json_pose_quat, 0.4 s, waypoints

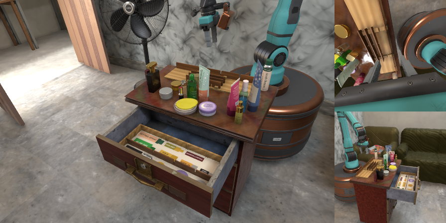R 438 -107 797, -5 16 -99, -96 -29 0, 55. Camera 1217 555 1152, -47 -65 -59, -77 63 -8
{"arm": {"position": [0.438, -0.107, 0.797], "rotation": [0.051, -0.802, 0.592, 0.068], "gripper": 0.055}}

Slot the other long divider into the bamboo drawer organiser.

{"arm": {"position": [0.439, -0.107, 0.725], "gripper": 0.015}}
